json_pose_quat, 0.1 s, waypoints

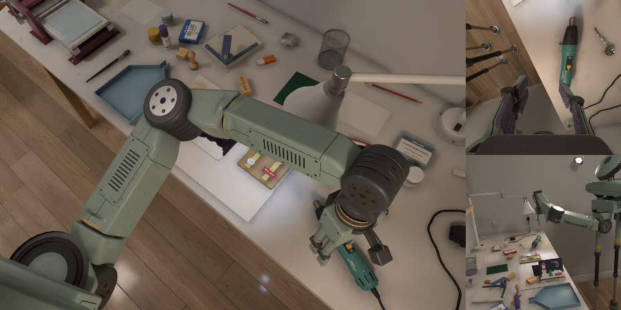R 454 -426 955, -13 -2 -99, 71 -70 -7, 58. Base. Camera 246 -323 1635, 43 19 -88, 34 -94 -4
{"arm": {"position": [0.454, -0.426, 0.955], "rotation": [0.013, -0.921, -0.384, 0.063], "gripper": 0.058}, "base": [0.000, 0.000, 0.000]}

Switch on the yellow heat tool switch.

{"arm": {"position": [0.473, -0.461, 0.879], "rotation": [0.002, -0.915, -0.404, 0.004]}}
